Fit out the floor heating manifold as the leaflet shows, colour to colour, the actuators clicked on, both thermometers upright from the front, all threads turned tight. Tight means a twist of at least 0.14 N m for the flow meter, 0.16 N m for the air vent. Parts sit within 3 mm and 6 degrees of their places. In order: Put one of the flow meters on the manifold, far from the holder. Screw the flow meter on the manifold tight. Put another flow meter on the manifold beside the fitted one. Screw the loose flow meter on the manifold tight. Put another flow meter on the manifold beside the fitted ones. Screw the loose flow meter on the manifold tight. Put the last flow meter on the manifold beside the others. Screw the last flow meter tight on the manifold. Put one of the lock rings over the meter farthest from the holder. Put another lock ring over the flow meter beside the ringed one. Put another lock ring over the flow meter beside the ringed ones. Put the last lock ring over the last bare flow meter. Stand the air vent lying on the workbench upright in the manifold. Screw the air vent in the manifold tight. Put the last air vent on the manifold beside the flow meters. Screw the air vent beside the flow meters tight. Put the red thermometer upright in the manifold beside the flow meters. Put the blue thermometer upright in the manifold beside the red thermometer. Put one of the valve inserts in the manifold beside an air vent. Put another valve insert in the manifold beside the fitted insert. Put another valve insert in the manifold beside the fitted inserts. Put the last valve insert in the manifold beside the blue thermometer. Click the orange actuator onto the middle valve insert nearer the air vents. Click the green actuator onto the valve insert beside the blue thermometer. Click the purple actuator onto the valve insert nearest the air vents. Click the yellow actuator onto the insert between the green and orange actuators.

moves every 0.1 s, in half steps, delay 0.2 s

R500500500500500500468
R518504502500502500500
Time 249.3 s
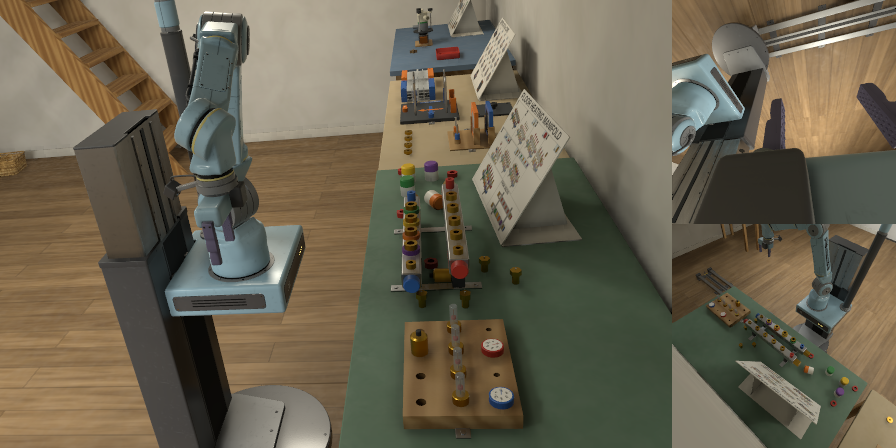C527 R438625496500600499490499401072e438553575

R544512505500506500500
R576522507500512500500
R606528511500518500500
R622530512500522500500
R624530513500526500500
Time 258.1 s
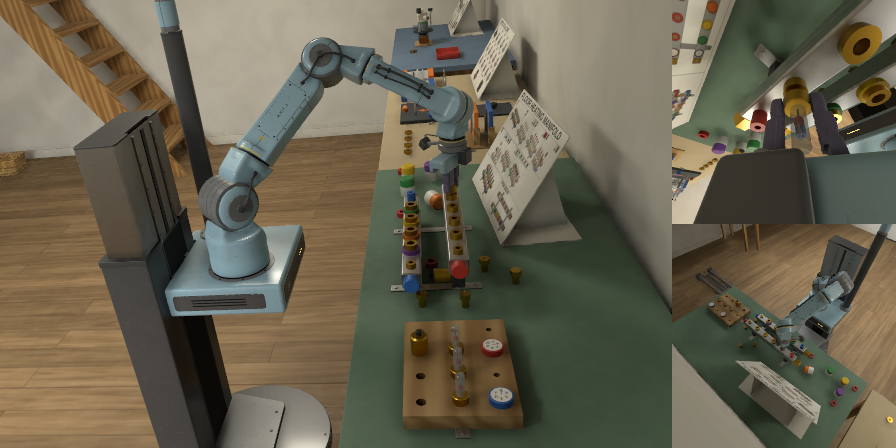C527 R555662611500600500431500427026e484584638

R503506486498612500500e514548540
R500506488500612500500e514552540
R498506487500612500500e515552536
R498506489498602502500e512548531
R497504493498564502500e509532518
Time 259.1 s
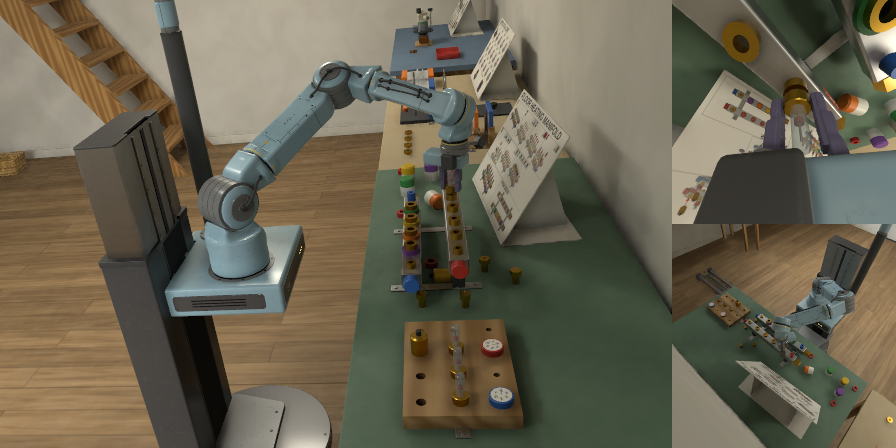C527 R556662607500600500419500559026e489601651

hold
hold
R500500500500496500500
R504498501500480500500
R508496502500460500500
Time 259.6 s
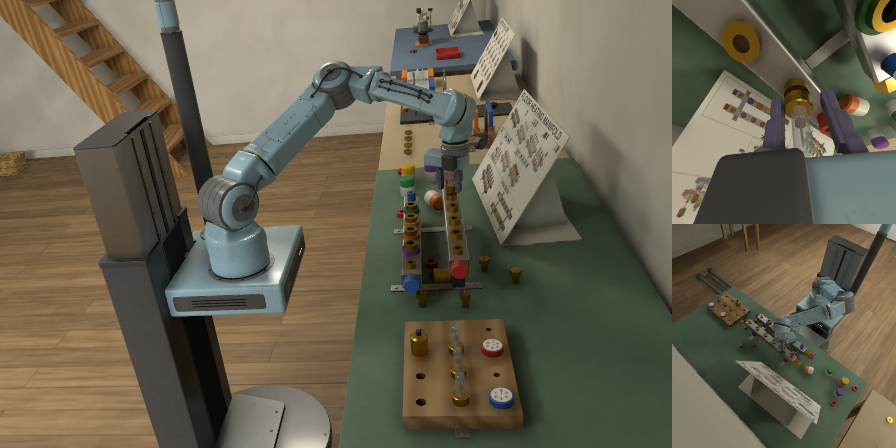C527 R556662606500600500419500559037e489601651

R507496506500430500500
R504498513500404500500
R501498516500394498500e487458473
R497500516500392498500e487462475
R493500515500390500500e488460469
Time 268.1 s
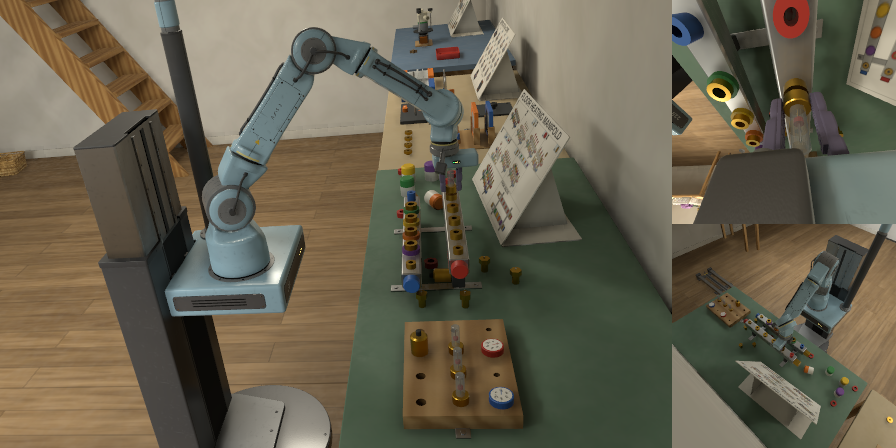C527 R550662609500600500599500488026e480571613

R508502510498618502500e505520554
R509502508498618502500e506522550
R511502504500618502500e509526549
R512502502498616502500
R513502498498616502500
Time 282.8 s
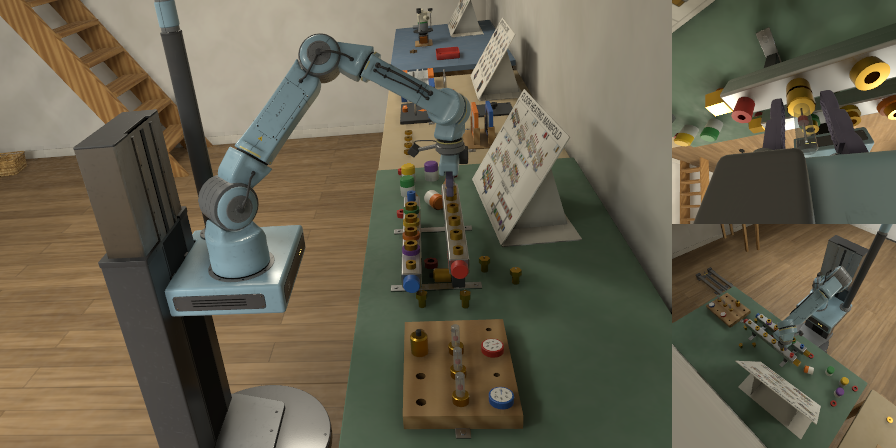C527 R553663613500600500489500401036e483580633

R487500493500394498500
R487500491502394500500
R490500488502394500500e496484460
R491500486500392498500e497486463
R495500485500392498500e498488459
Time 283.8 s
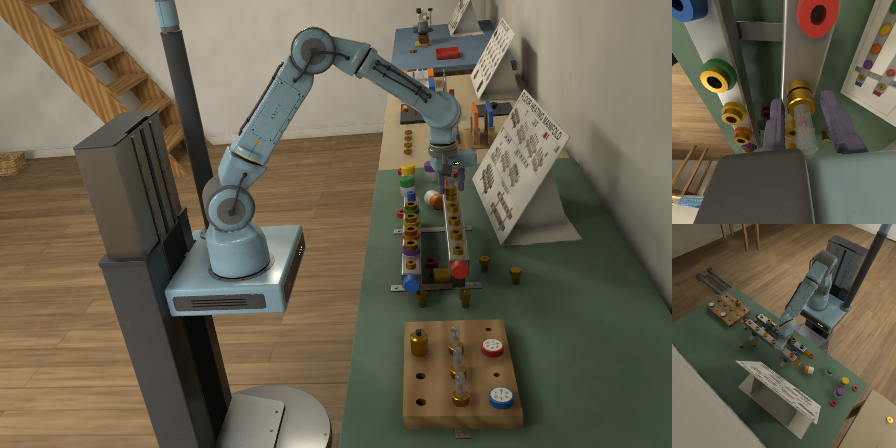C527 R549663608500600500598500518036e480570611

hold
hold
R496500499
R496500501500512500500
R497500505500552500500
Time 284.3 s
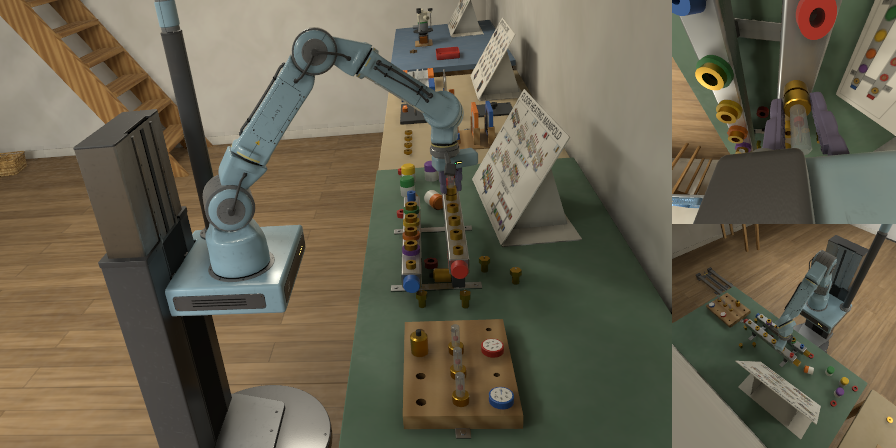C527 R550663608500600500598500521026e480571610

R498502510498592502500
R502502513498610502500
R504502511498618502500e500514551
R506502509500618502500e503518554
R507502507500618502500
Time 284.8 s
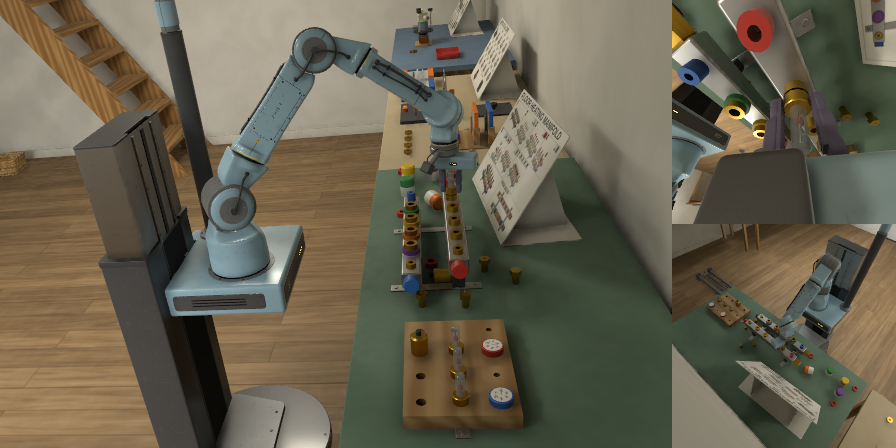C527 R550663610500600500589500454026e480572616

R509502506498620502500
R509502504498618502500
R510502500500616502500e511532547
R511502498500616502500e512536549
R509502496500616502500e513538546
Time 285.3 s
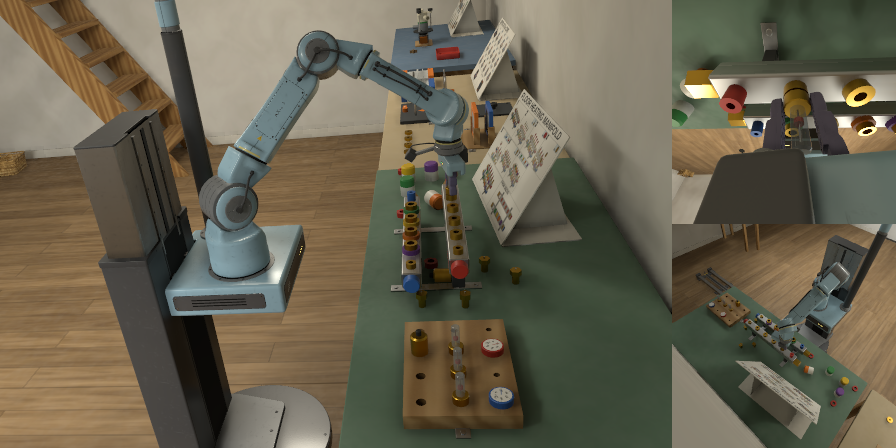C527 R553663612501600500498500400026e482577629

R507502493500616502500e514540544
R506502491500616502500e514542542
R504502489500618502500e514544540
R502502488500618502500e512546539
R498502487500616502500e513548537
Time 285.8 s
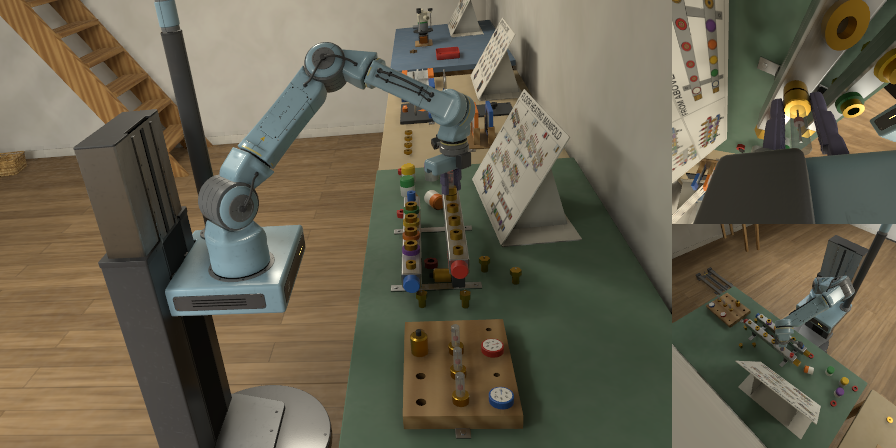C527 R556663610500600500410501457026e485587641

R496502487498618502500e513552537
R496502489500610502500e512550533
R497502495500566500500
R498502500500524500500
R500502500500504500500
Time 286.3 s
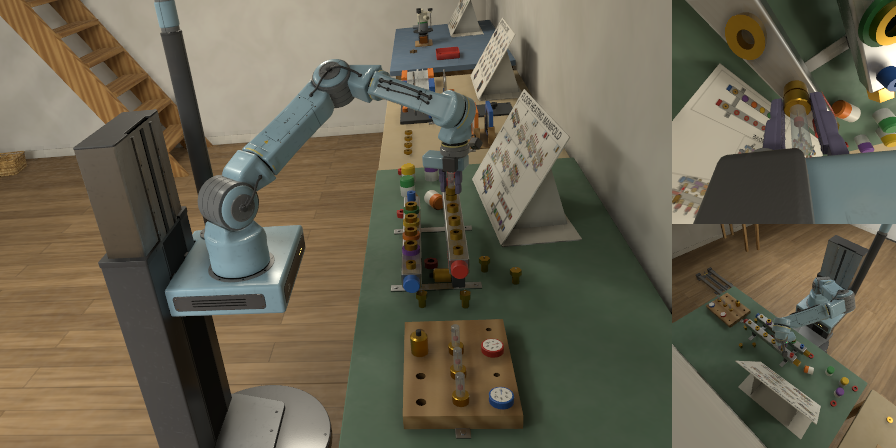C527 R556663607500600500417500556026e489600651

hold
R500502500500500500510
hold
hold
R500500502
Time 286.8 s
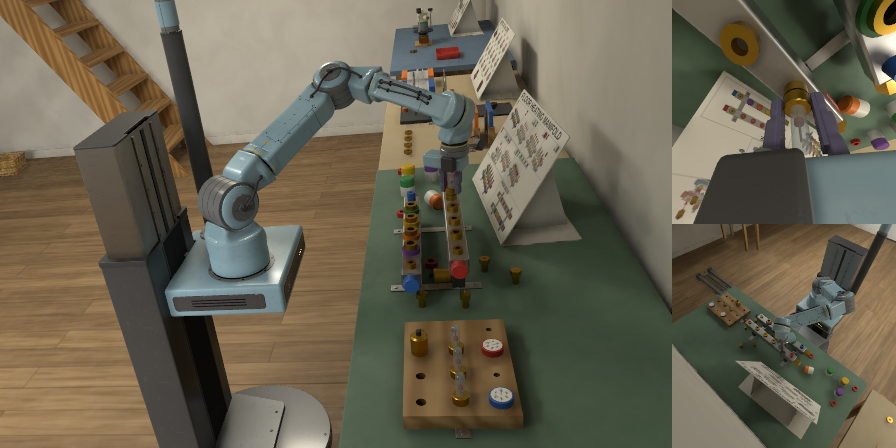C527 R556663606500600500419500559030e489601652

R500500502500498500500
R504500503500480500500
R507498504500458500500
R507498506500428500500
R504500511502404500500
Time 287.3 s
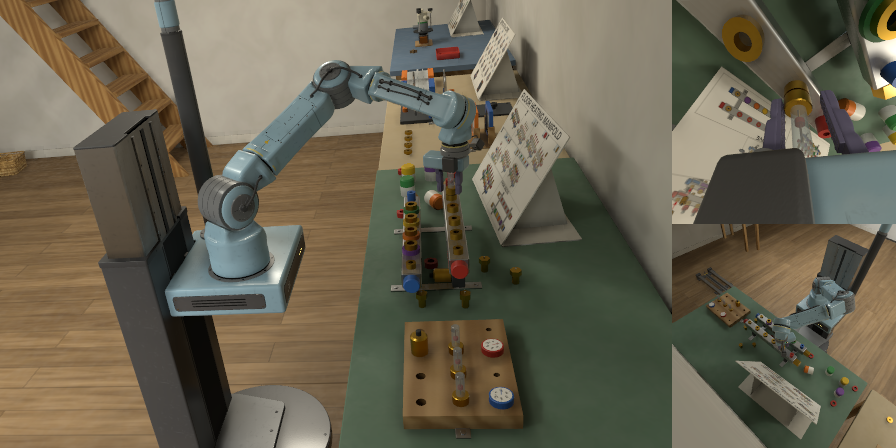C527 R556664607500600500414500550036e489601651

R501498515502394500500e490458469
R499498516500392500500
R495500515500392500500
R491500513500394500500
R489498512500392500500e484464468
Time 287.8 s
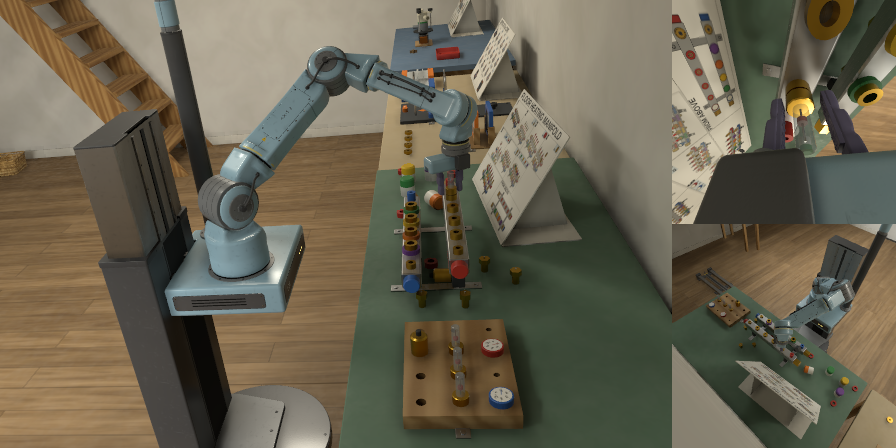C527 R557663610500600500408500460036e487590643

R488498510500392500500e486468469
R487500505500394500500e487466463
R485500503502392498500e486466458
R484500501502392498500e488470459
R482500496500394500500
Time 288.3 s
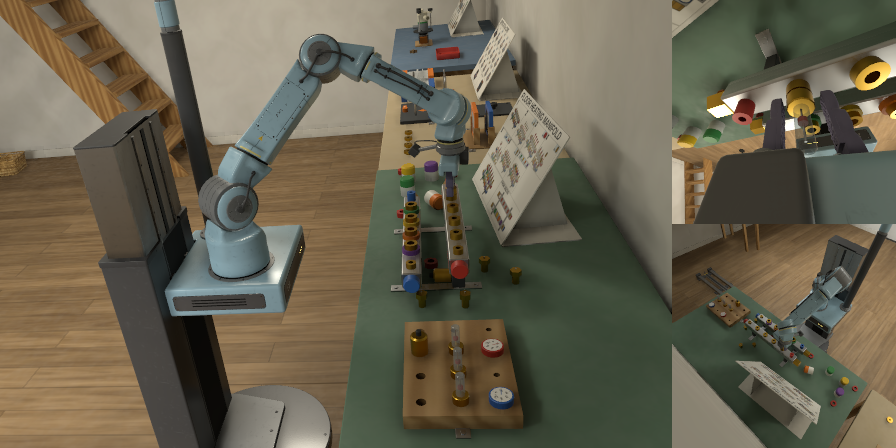C527 R554663613500600500487500401036e483580633

R485498493500392500500
R487500491500392500500
R490500488502392500500
R491500486502392500500e496486458
R495500485502392498500e497488463
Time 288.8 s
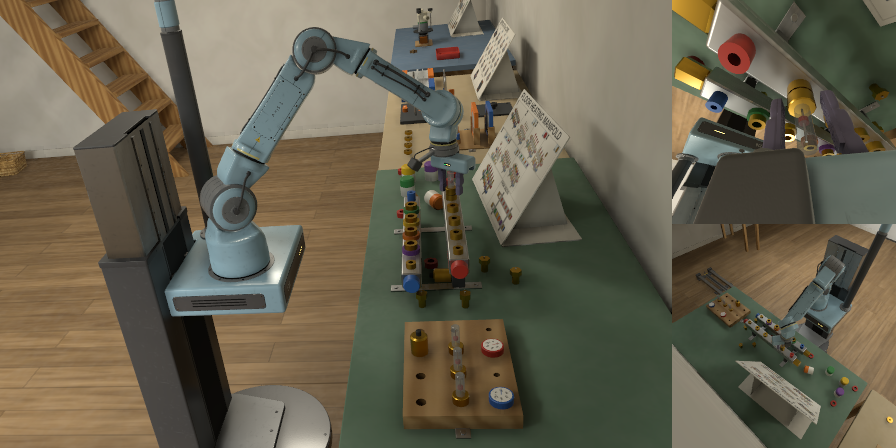C527 R550663611500600500579500439036e480573621

R498498487502396498500
R502498488500430500500
R505500495500468500464
R504502501500488500500
hold
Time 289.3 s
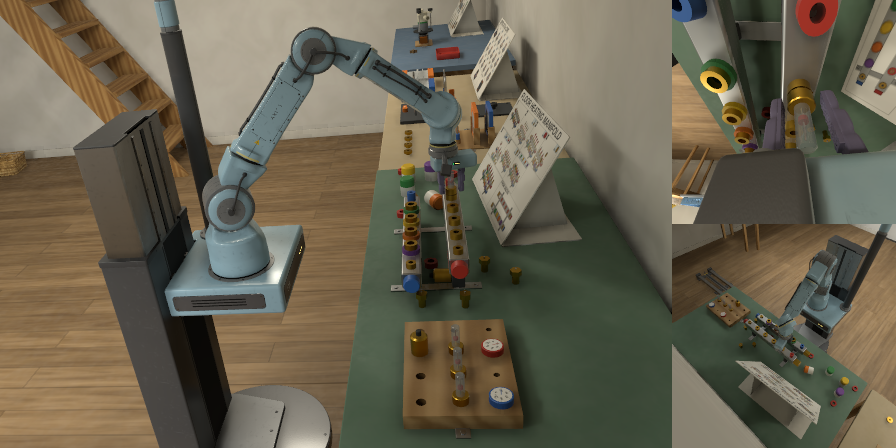C527 R549663608500600500599500517036e480570611

R498500500500500500500
hold
hold
R496500501500510500500
R497500505500548500500
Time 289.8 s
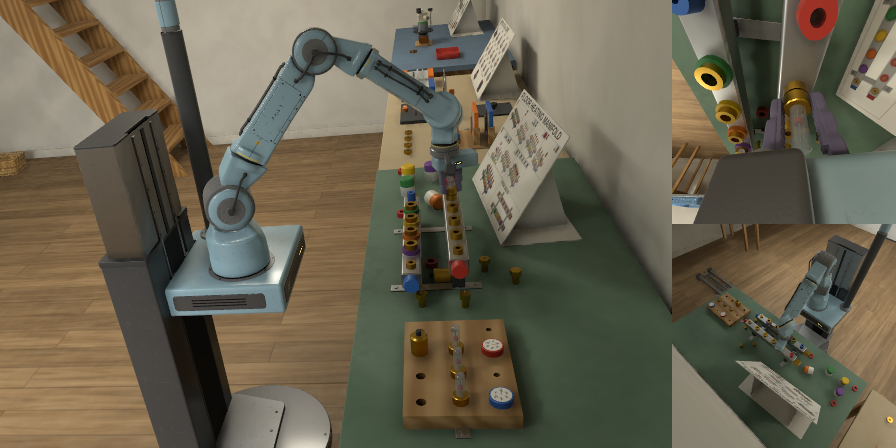C527 R550663608500600500598500521026e480570610

R498502510500590502500
R502502513500610502500e499512547
R504502511498618502500
R506502509498618502500
R507502507500618502500
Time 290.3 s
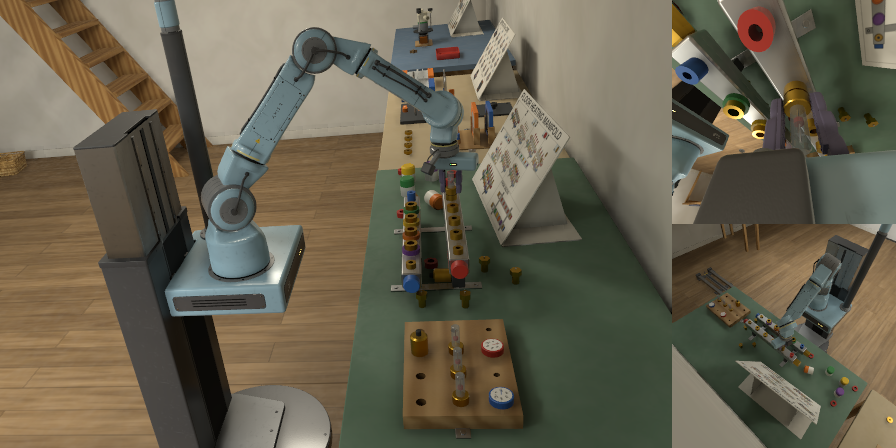C527 R550663610500600500590500456026e480572616

R509502506500618502500e508524551
R509502504498620502500e509528555
R510502500500620502500e511532549
R511502498500620502500e511534547
R509502496500618502500e513536546
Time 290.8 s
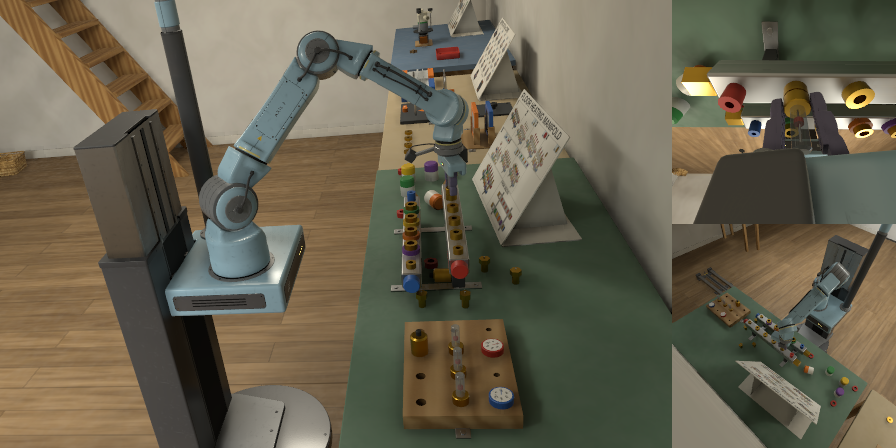C527 R553663612501600500500500400026e482577629

R507502493500616502500e514538544
R506502491500618502500e514542542
R504502489500618502500e514544540
R502502488500618502500e514548540
R500502488500618502500e512550539
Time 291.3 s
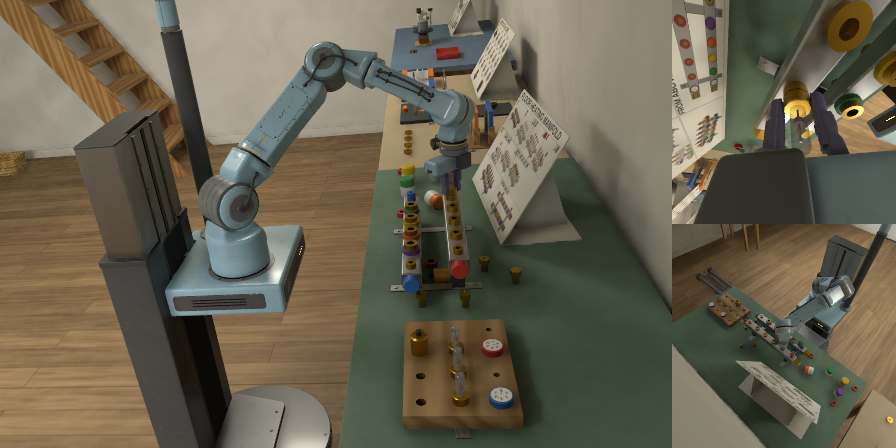C527 R556663610501600500411501455026e485587641

R496502487498618502500
R495502487498614502500
R494502491500576500500
R496500497500532500500
R498500500
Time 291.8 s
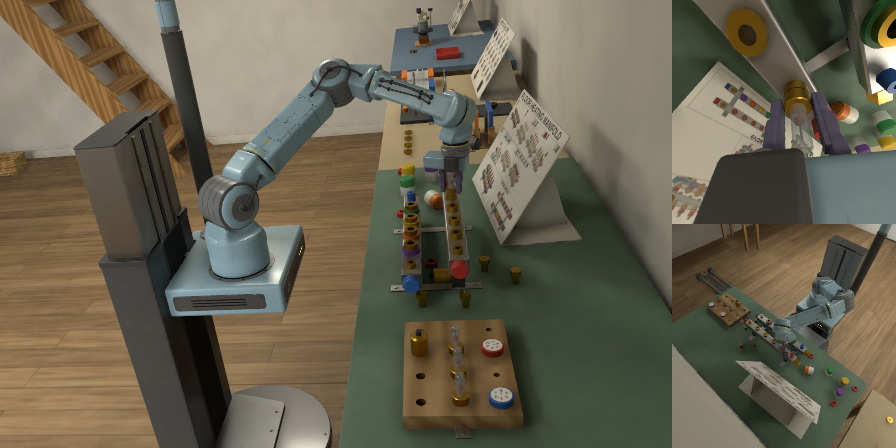C527 R556664607500600500416500554027e489600650

hold
R500500500500502500510
hold
hold
hold
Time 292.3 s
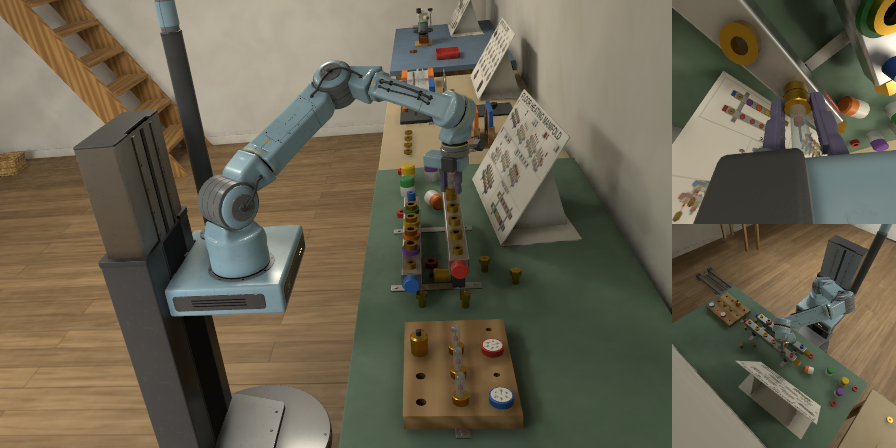C527 R556664607500600500419500559028e489601651

hold
R502500498
R505500497
R503490496
R500474498
R500460500
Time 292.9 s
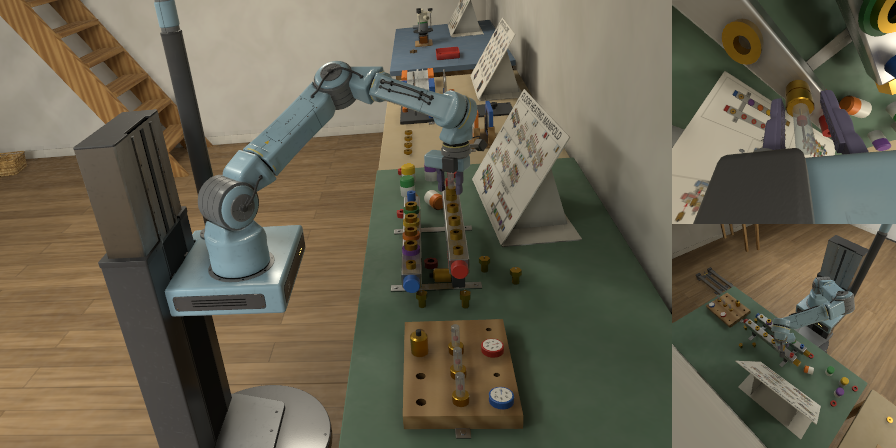C527 R556663606500600500419500559036e489601651

R502454500
R500450500
R500446498e490476488
R496444479502496500500e494474478
R493446454502490500503e497466463
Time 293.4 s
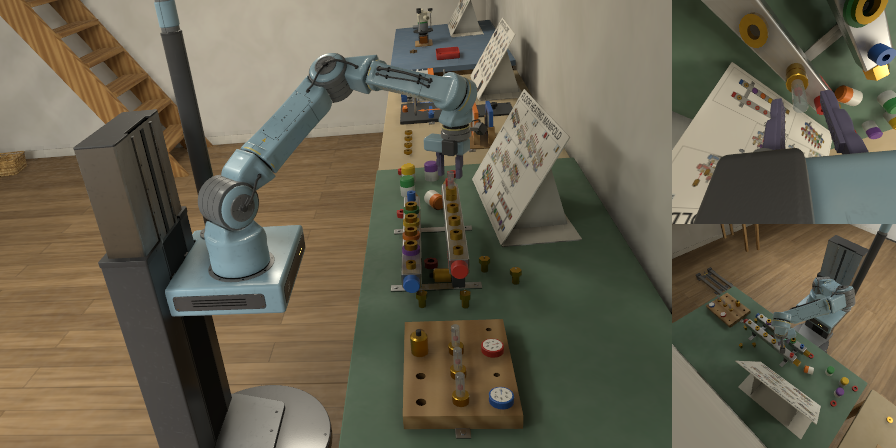C527 R556651606500600500419500559036e487596648

R489458422500484500500
R484472397500480500500
R483486382500476500500
R481494380500472500500
R481502382500470500500
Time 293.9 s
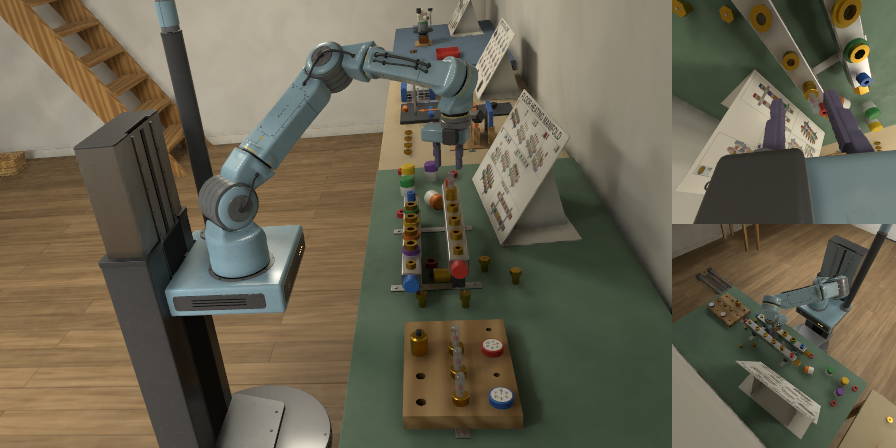C527 R553640586500600500412500548039e487586636

R479506380500468500500e518488422
R481510380500466498500e518496422
R483514382500466498500
R481518380500466500500
R481518382500466500500
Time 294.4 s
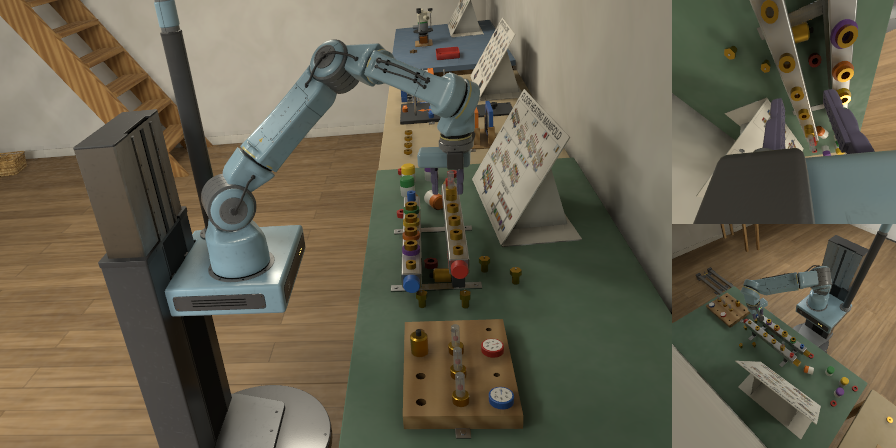C527 R548642554500600500402500519039e492582614

R481522384500466500500
R481526384498466500500
R481532384498468498500e514526411
R482534386500470498500e514534409
R484540389500474500500
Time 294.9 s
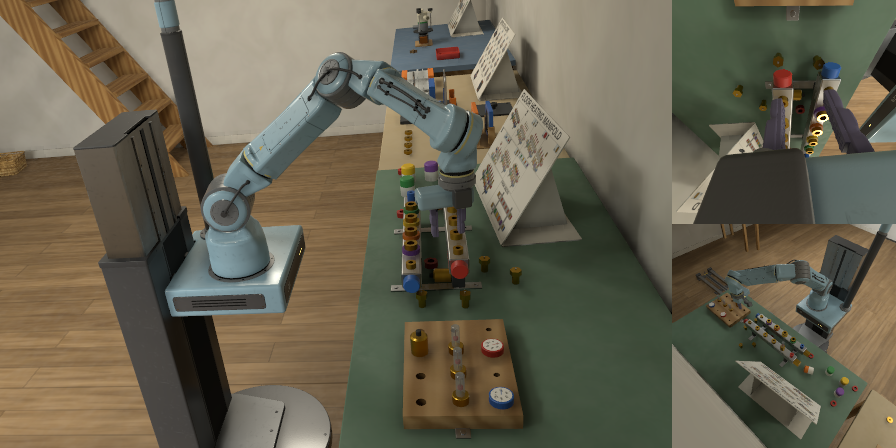C527 R542648521500600500401500486039e495584589

R483546393500476500500
R484558405500478500500
R487566422498484498500
R495560456498490498500
R497546485
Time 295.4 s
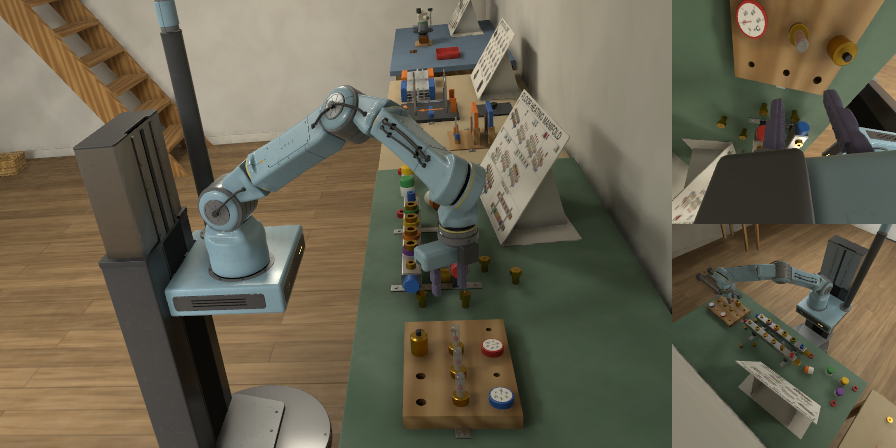C527 R537661492499600501407500463039e497595563

R500528500
hold
R502500500
hold
hold
hold
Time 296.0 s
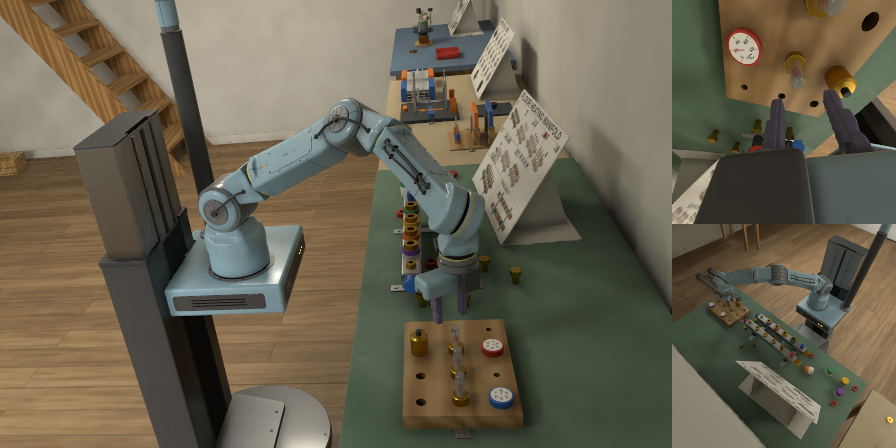C527 R537669488500600500408500460039e498601558

hold
R504504493
R505510487
R503512486
R504512493
R502526498
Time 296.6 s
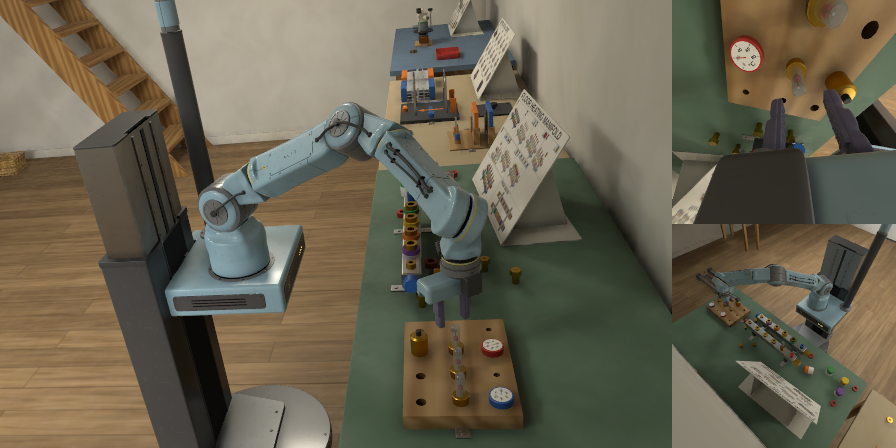C527 R538671486500600500408500460039e499602556

R500542500
R500548500
R500546500e513524498
R498544500e512524500
R498534500
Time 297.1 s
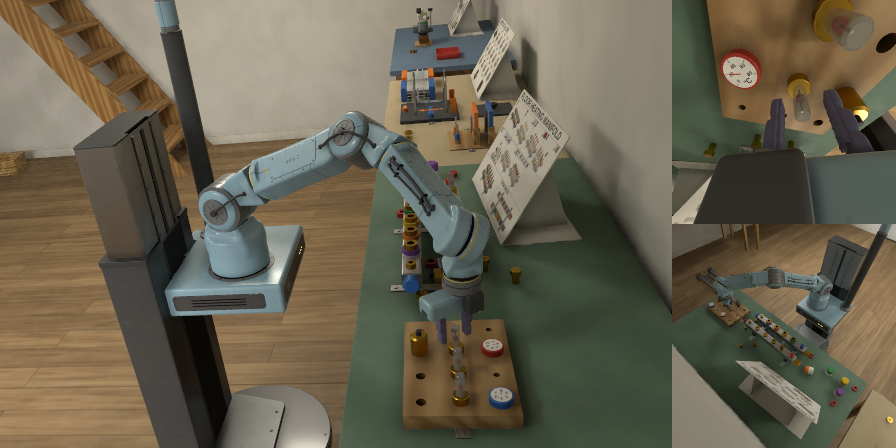C527 R538680486500600500408500460039e500606554

R496520499
R496506499500500500460
hold
hold
hold
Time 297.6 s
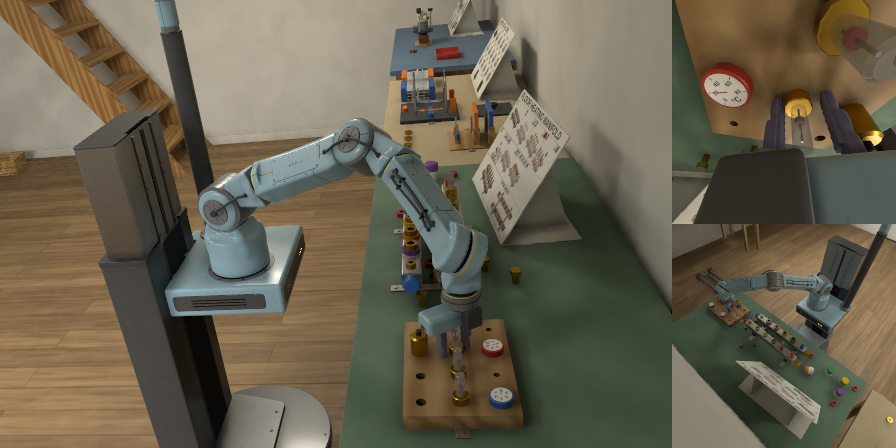C527 R537686486500600500408500460031e502610554

hold
hold
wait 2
R500482500
R502464502
R503448515500496500500
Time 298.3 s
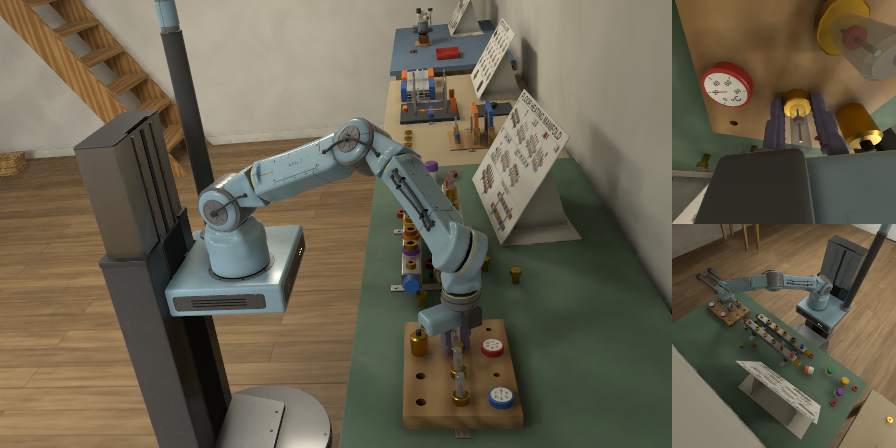C527 R537686486500600500408500460026e502610554

R506444532500492500500
R508438563500488500500
R512438592500482502500
R515446609500478502500
R516454613500476500500e486442589
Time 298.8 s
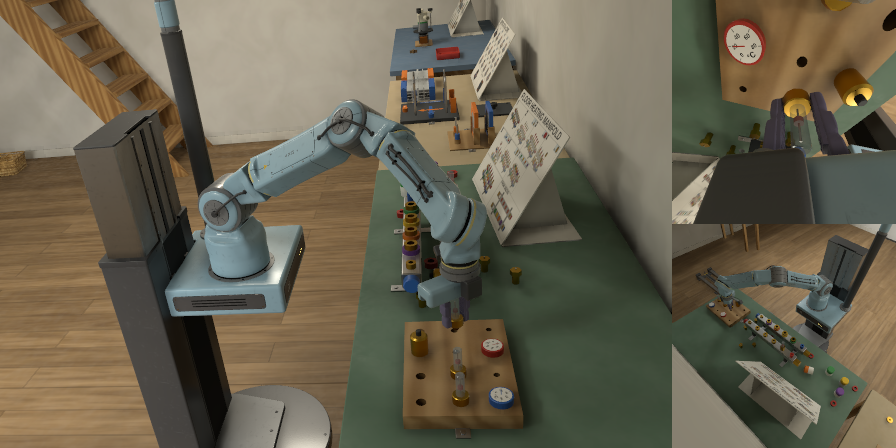C527 R538673493501600500411501455026e499600561

R517460618500474500500e484448589
R516464622500472502500e477452583
R516468622502470502500e472456578
R517470620502470500500e471462572
R516474622500472500500
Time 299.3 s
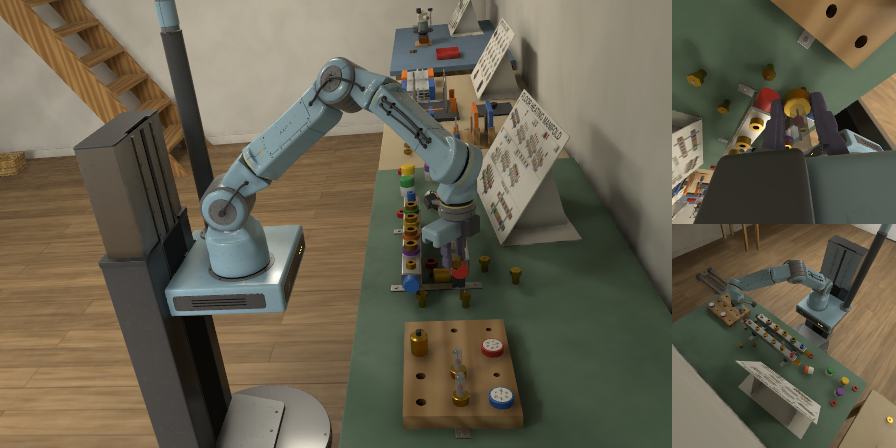C527 R543660525500600499424500435026e495584585

R516476624500472500500
R517480620500472500500
R518482624502472500500
R516486624500474502500
R517490620500478500500e480494557
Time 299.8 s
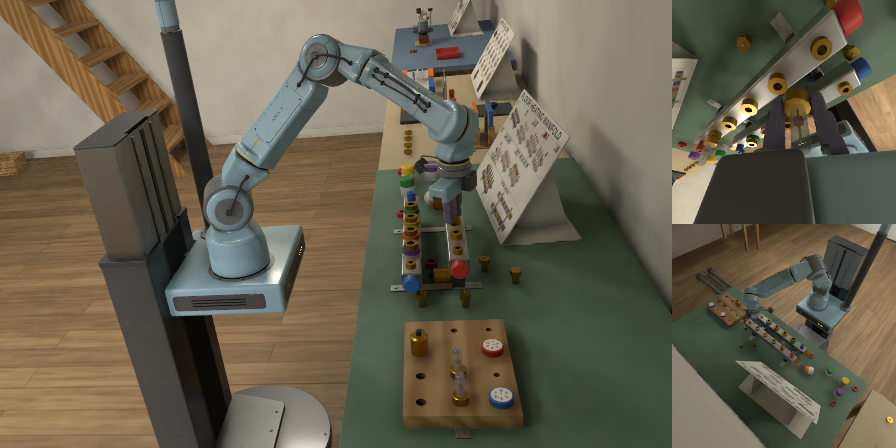C527 R548653558500600500444500417026e486574604

R517500618500480500500
R514508605500484500500
R509520569502492500500
R503528533502496500500
R502520509
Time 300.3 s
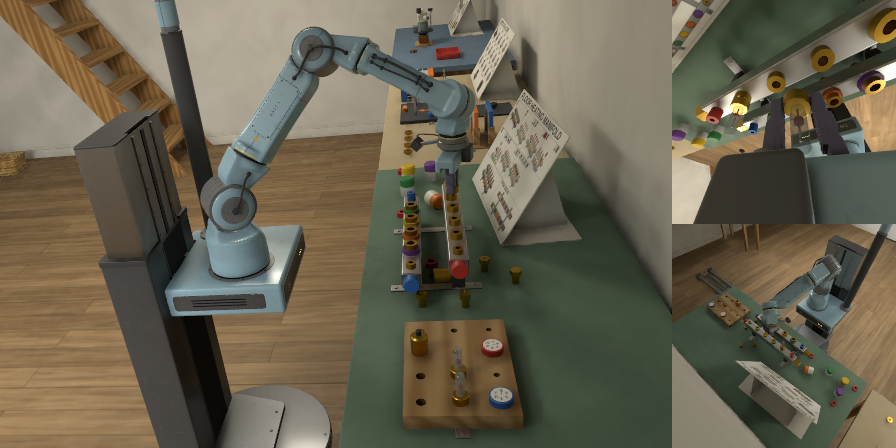C527 R552652590500600499462499407026e481573618

hold
hold
hold
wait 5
R498514500
R498526500
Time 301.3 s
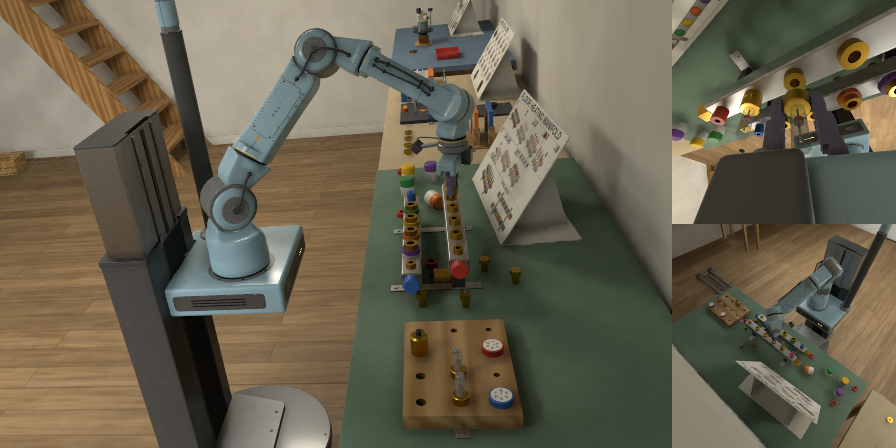C527 R553656595500600500464500407026e482574620

R498530500
R498526500
R500514500
hold
hold
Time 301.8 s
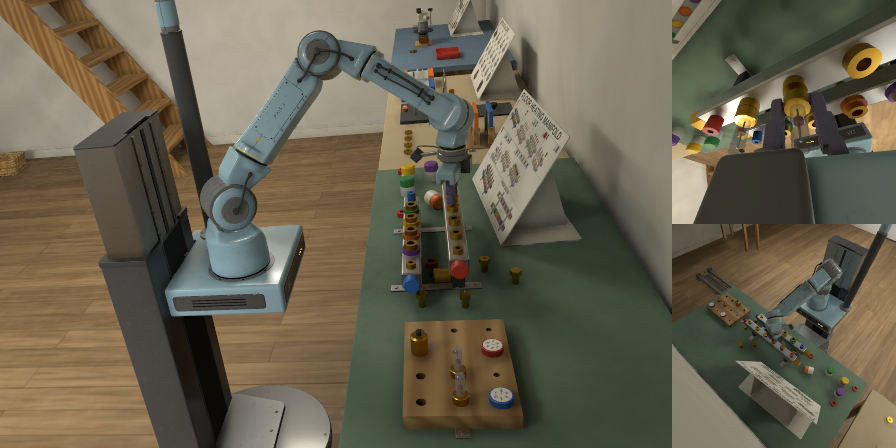C527 R552662595500600500464500407026e484576620

R505504497498542500500
R507504495498586500500e513524537
R507504493498600500500
R508504491500600500500
R506504491500600500500
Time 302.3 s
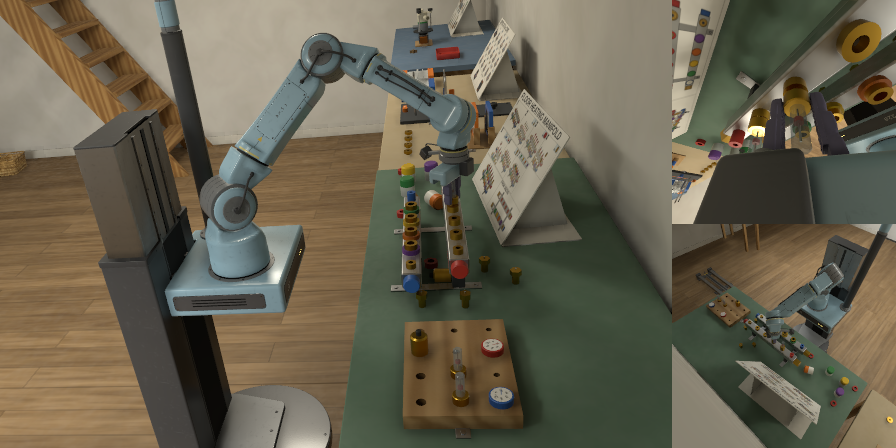C527 R553662594500600500430500429026e485578624

R504504489500600500500e516538540
R502504488500602502500
R500504488498604502500
R498504489498600500500
R496504489500600500500
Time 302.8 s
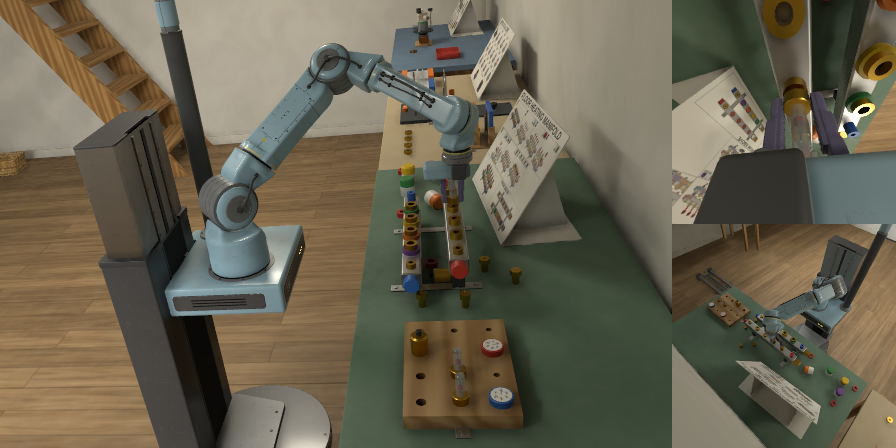C527 R554662591500600500401500517026e489587634

R494504491500602500500e515548536
R493504493498596500500
R497504495498558500500
R500504498500520500500
hold
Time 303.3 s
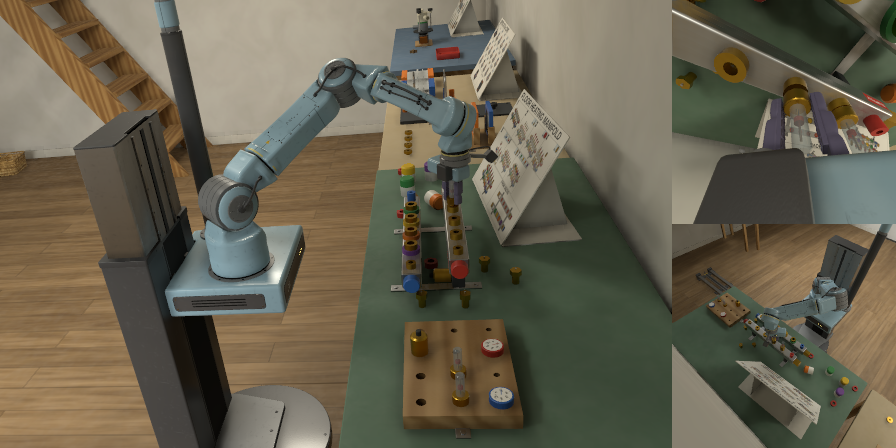C527 R553662589500600500451500587026e493598642

hold
R502504500500500500510
hold
hold
hold
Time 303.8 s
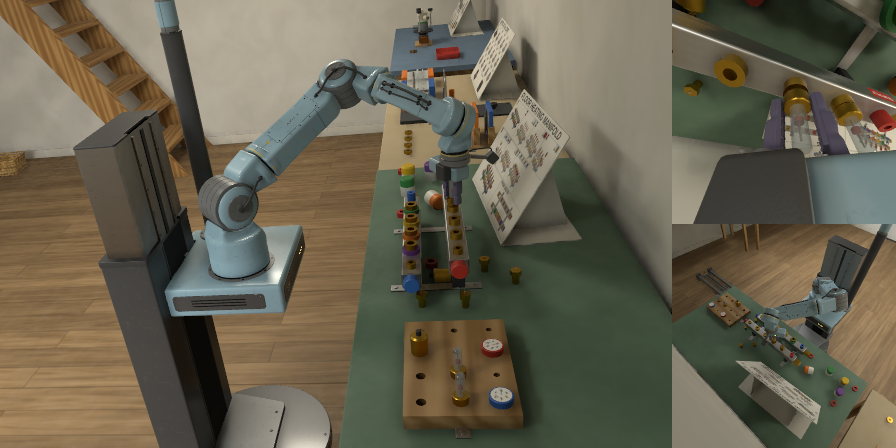C527 R553662589500600500454500589029e493599643

R500498498500490500500
R505496497500472500500
R508496500500446500500
R509498506500416500500
R508498512500398500500
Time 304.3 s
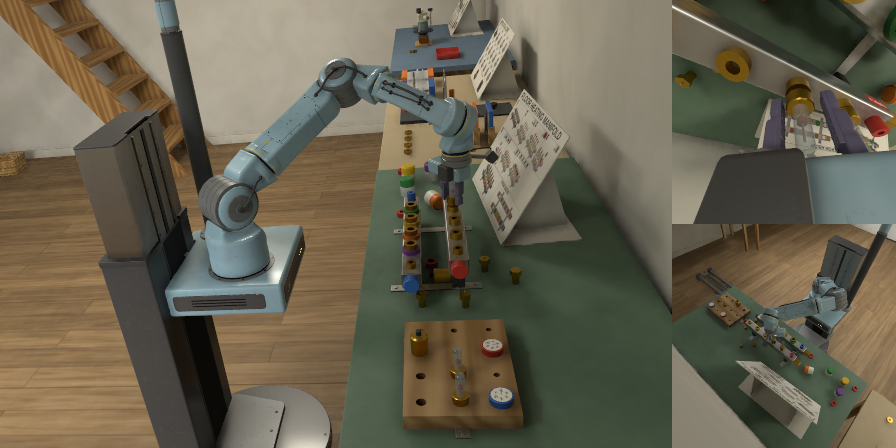C527 R554662588500600500441500581036e493598642

R505498513500396500500e487462471
R503500517500394500500e485466473
R501500516500396500500e486466469
R499498516500392500500e484464466
R495498515500392500500e484466466
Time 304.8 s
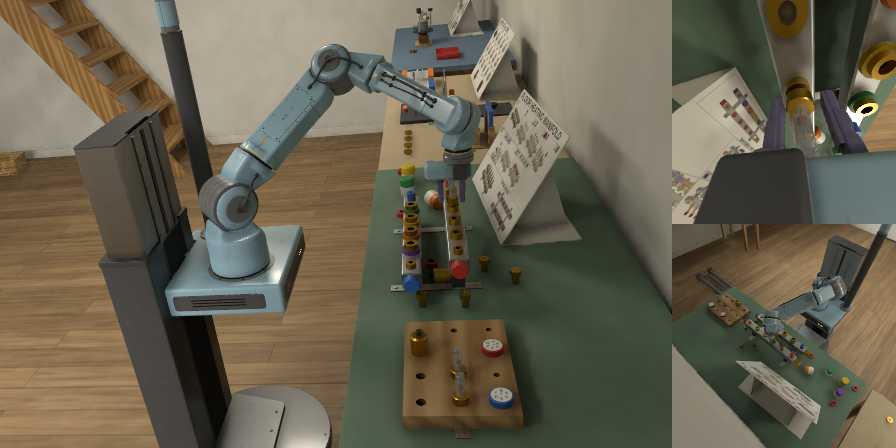C527 R555662592500600500400500498036e490588634

R491500513502392500500e482468466
R488500510502394500500
R486500509500394500500
R484500507500394500500
R485500503500394500500
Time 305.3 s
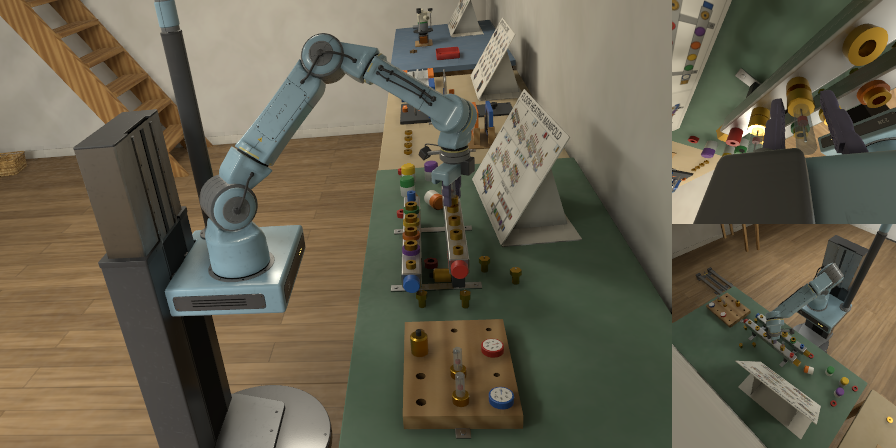C527 R553662595500600500450500413036e485578624

R484500499500394500500
R484498497502396500500e487480465
R487498493502396498500e489484465
R487502491500396498500
R488500487500394500500
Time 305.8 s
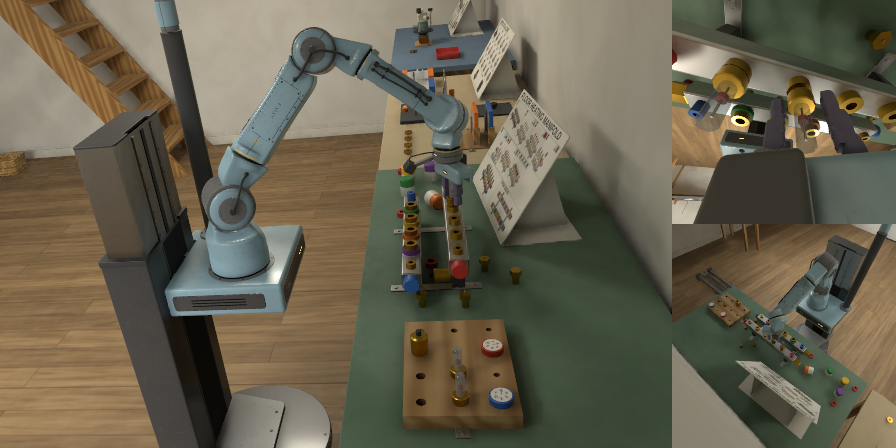C527 R549662595500600500547500412036e481572613

R493500486500392500500
R495500485502392498500
R497500485502394500500
R501500484500396500500e500498467
R504500489500414498500e501500476
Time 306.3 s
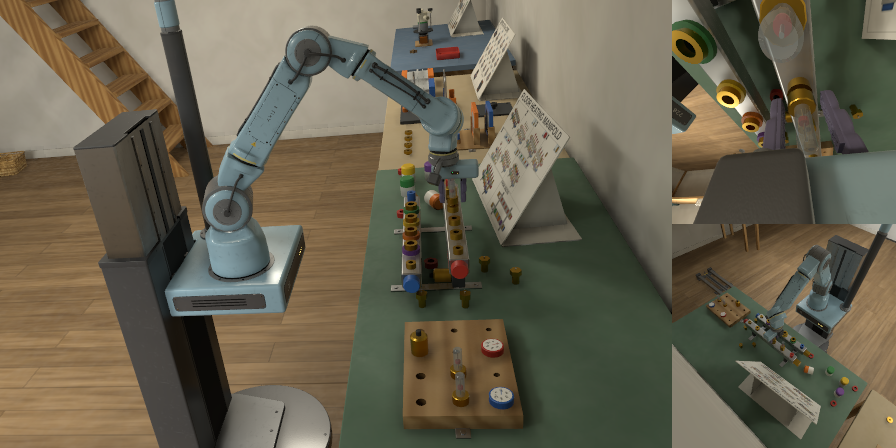C527 R547662592500600500600500495036e479568601

R505498495502448500500
R506498499502478500463
hold
R500502502500500500500
hold
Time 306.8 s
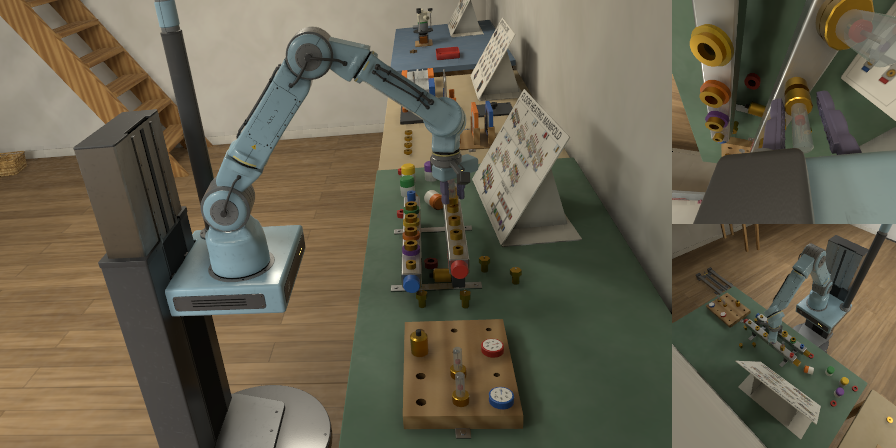C527 R548662590500600500588500547028e479568595

hold
hold
R497502504500524500500
R496502507500568502500
R498502512500600502500
